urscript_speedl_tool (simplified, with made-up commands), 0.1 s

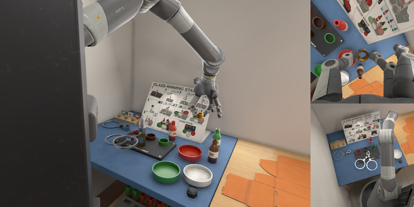R 242 313 914, -5 98 17, 94 -1 33, 30, tips 0 -27 176, 30 96 176, 0 26 178, -30 98 175. Base. Camera 499, 1 29 96, 100 -5 0

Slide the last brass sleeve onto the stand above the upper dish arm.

speedl(in_tool([0.073, -0.214, -0.018, 0.15, 0.02, -1.00]), a=5)
rq_move(229)
set_thumb([0.000, 0.000, 0.000])
set_index([0.000, 0.000, 0.000])
set_middle([0.000, 0.000, 0.000])
set_ring([0.000, 0.000, 0.000])
set_base([0.000, 0.000, 0.00])
